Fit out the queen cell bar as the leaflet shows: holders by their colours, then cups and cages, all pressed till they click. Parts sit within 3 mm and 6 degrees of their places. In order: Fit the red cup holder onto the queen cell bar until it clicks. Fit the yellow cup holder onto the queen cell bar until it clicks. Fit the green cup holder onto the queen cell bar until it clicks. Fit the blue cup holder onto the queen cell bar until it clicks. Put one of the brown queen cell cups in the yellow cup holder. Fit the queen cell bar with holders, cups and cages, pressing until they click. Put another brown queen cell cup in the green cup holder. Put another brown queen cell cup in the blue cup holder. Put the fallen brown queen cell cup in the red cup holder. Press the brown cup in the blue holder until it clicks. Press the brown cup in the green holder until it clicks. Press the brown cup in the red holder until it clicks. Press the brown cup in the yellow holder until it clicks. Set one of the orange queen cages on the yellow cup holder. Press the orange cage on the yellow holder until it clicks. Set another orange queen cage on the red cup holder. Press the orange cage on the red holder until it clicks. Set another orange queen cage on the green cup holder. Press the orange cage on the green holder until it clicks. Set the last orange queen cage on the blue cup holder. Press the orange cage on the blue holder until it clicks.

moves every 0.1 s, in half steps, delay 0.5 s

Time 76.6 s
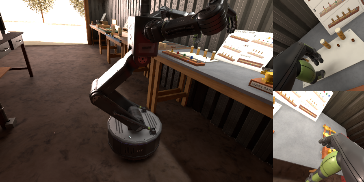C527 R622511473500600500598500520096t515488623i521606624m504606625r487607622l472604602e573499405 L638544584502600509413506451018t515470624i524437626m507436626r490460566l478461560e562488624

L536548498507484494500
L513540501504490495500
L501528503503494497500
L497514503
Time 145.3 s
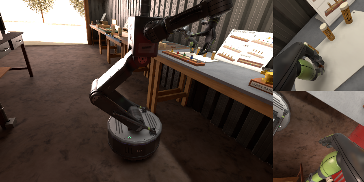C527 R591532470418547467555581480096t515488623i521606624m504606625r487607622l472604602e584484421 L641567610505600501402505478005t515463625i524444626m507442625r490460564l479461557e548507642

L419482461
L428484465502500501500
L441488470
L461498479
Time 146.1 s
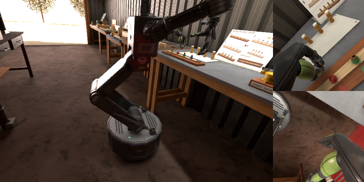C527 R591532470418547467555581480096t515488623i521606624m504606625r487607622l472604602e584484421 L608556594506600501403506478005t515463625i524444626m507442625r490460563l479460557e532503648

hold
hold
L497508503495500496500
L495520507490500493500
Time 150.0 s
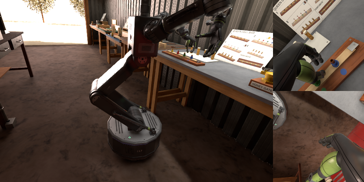C527 R593532457418547467555581480096t515488623i521606624m504606625r487607622l472604602e577483415 L618558558510599501402511485018t515470625i524437625m507436625r490460566l479461559e563498627

hold
L498498504
hold
hold
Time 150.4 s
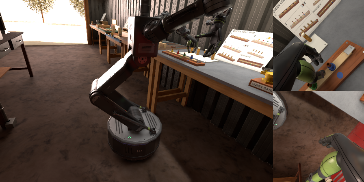C527 R593532457418547467555581480096t515488623i521606624m504606625r487607622l472604602e577483415 L619558555511599501402511486018t515470625i524437625m507436625r490460566l479461559e566498624

hold
Lt504498500i500495501m500499501
Lt528486497i502477502m500487504r500501505l500500501
Lt546468484i503445492m500455503r499491534l500501513
Lt544452468i502439480m499428488r494449553l492479540
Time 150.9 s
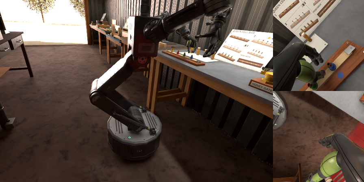C527 R593532457418547467555581480096t515488623i521606624m504606625r487607622l472604602e577483415 L619558555511599501402511486018t515470625i524437625m507436625r490460566l479461559e566498624

Lt519446458i500453477m498436479r493404529l483436537
Lt495455463i500476483r494413499l478420509
Lt489476479i500490491m498487490r498453482l486443487
Lt492493496i500504503m499498498l496479487
Lt503508508i498545518m500520511r501507505l500498497
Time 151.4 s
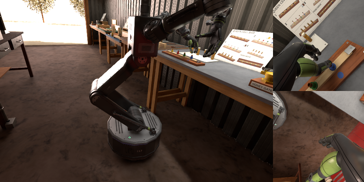C527 R593532457418547467555581480096t515488623i521606624m504606625r487607622l472604602e577483415 L619558555511599501402511486034t554449616i527396624m507405631r489458590l479462569e566498624

Lt498518517i495586500m500575513r503554517l504523513
Lt487526522i495583461m501601475r506594490l514565507
Lt475528518i497545446m501575442r506583449l519576474
Lt479519511i499511465m501529446r503542443l513551455
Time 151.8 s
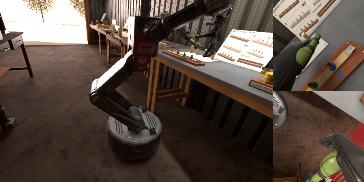C527 R593532457418547467555581480096t515488623i521606624m504606625r487607622l472604602e577483415 L619558555511599501402511486025t560398574i527361602m504354609r483363605l458382591e566498624

Lt489509503r501507468l507515463
Lt497503501i500500495m500499493l503501486
Lt499502500r500499495l501500495
L497508501t499502500l501499496
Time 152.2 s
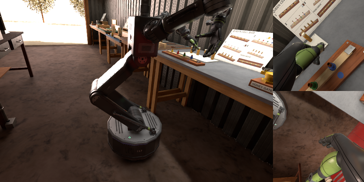C527 R593532457418547467555581480096t515488623i521606624m504606625r487607622l472604602e577483415 L619558555511599501402511486000t551420596i521456587m505449605r488443610l469431603e566498624

L497524503r500499497
L497536503
L497536503
L497528501
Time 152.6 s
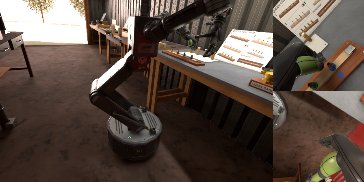C527 R593532457418547467555581480096t515488623i521606624m504606625r487607622l472604602e577483415 L619558555511599501402511486000t535433602i521458565m505460565r490464563l478464558e566498624

L497520501e505504493
L499514502e503504499
L497512501e503508499
R498498504 L497516501
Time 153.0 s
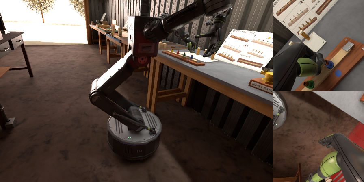C527 R593532457418547467555581480096t515488623i521606624m504606625r487607622l472604602e577483415 L619564556511599501402511486000t535435602i521458563m505460564r490463559l478463555e567500624

L499520502
L499522502
R502498501
hold
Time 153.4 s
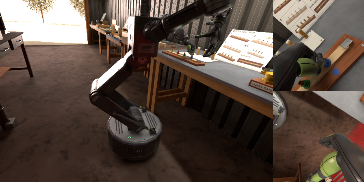C527 R593532457418547467555581480096t515488623i521606624m504606625r487607622l472604602e577483415 L619568556511599501402512486000t535434601i521458563m505460564r490463559l478463555e568502624

Lt499503505
hold
L501512503t499504505
L501500503t499504506
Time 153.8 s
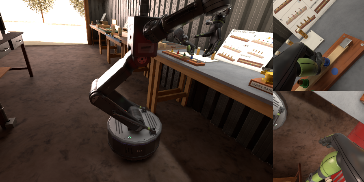C527 R593532457419548467555581480096t515488623i521606624m504606625r487607622l472604602e577483415 L618568556513599500402513486000t535432598i521458563m505460564r490463559l478463555e568503624

L499484506t499505506
L495466511t499504505
L485458530t500502502
L470464559t500498498
L464474574
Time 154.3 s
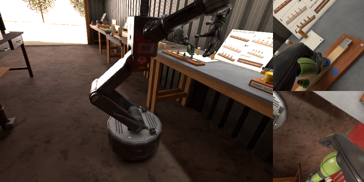C527 R593532457418547467555581480096t515488623i521606624m504606625r487607622l472604602e577483415 L618568556512599500402512486000t534433600i521458563m505460564r490463559l478463555e567503624

L465482572t500498497
L474486556
L482490538
L489494521
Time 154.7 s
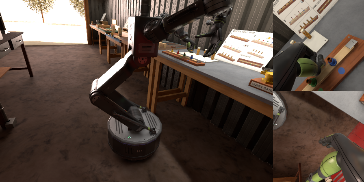C527 R594532457418547467555581480096t515488623i521606624m504606625r487607622l472604602e577483415 L617562560511599501402511486000t534437605i521458563m505460564r490463559l478463555e564500627

L494496508
hold
hold
hold
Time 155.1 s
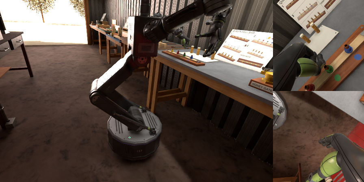C527 R593532458418547467555581480096t515488623i521606624m504606625r487607622l472604602e577483415 L610558574511599501402511486000t534436602i521458563m505460564r490463559l478463555e550500639

hold
L498498499
hold
L498498499
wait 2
L497516501e503502499
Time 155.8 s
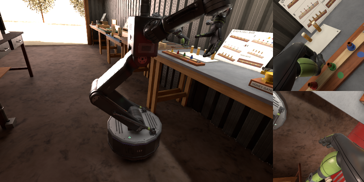C527 R593532457418547467555581480096t515488623i521606624m504606625r487607622l472604602e577483415 L610558576511599501402511486000t534436602i521458563m505460564r490463559l478463555e547500641

L497534503
L497538503
L497534501
L497526501
L498516499
L498512499
L497516501t500500501
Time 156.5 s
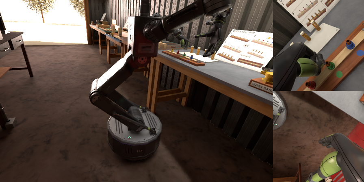C527 R593532457418547467555581480096t515488623i521606624m504606625r487607622l472604602e577483415 L610562576511599502402511486000t534436602i521458563m505460564r490463559l478463555e547501641

L497520501
L497522501
R502500501 L499522502
Lt500503504
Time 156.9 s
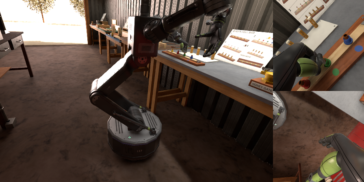C527 R593532457418547467555581480096t515488623i521606624m504606625r487607622l472604602e577483415 L610568576511599501402511486000t534435601i521458563m505460564r490463559l478463555e548505641

hold
Lt500503505
L501518503t500504505
L501508503t500504506
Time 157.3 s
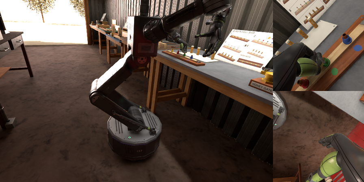C527 R593531457419548467555581480096t515488623i521606624m504606625r487607622l472604602e577483415 L609568576513599501402513486000t534432599i521458563m505460564r490463559l478463555e548506641

L501494503t500505506
L497476507t500505506
L490460518
L477458544t500499500
L464468569t500498498
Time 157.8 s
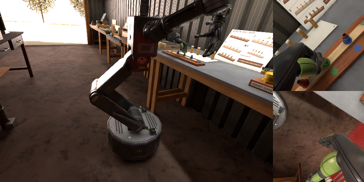C527 R593532457419548467555581480096t515488623i521606624m504606625r487607622l472604602e577483415 L609568576513599500402513486000t534433599i521457563m505460564r490463559l478463555e548506641

L464478574e402508541
L470484565t500498498
L479488548t500498498
L486492529
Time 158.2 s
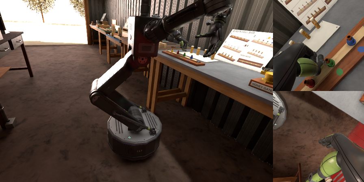C527 R594532457418547467555581480096t515488623i521606624m504606625r487607622l472604602e577483415 L608563579511599501402511486000t535438605i521458563m505460564r490463559l478463555e546503642

L493496512
hold
hold
L499516502
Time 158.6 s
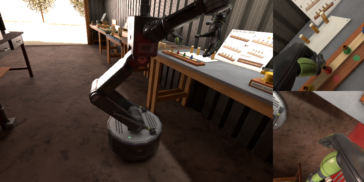C527 R593532458418547467555581480096t515488623i521606624m504606625r487607622l472604602e577483415 L601559595511599501402511486000t535436603i521458563m505460564r490463559l478463555e526505651

L499532502
L498536499
L498532499
L498526499
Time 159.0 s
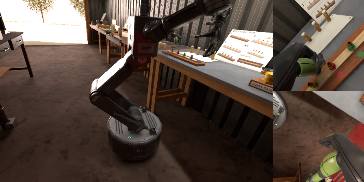C527 R593532458418547467555581480096t515488623i521606624m504606625r487607622l472604602e577483415 L600558597511599501402511486000t535435603i521458563m505460564r490463559l478463555e521507652

L498518499
L498514499
L498514499
L498518499500500500500t500501501
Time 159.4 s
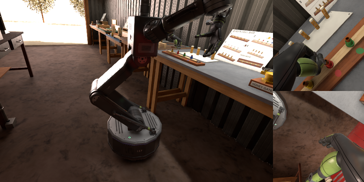C527 R593532458418547467555581480096t515488623i521606624m504606625r487607622l472604602e577483415 L600565597511599501402511486000t535435603i521458563m505460564r490463559l478463555e521509652

L500522500
hold
hold
Lt500503504
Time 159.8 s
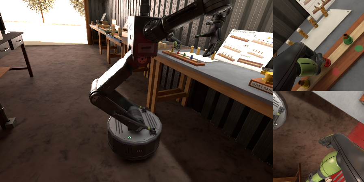C527 R593532457418547467555581480096t515488623i521606624m504606625r487607622l472604602e577483415 L600568597512599501402512486000t535434601i521458563m505460564r490463559l478463555e522510652

hold
Lt500504505
L502506501
L501492503t500505506
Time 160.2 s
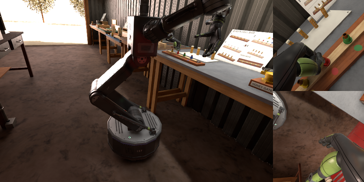C527 R593531457419548467555581480096t515488623i521606624m504606625r487607622l472604602e577483415 L600568597513599501402513486000t534432599i521458563m505460564r490463559l478463555e521511652

L499474506t500505506
L492460514
L478460541t500499499
L464470567t500497497
L464478574
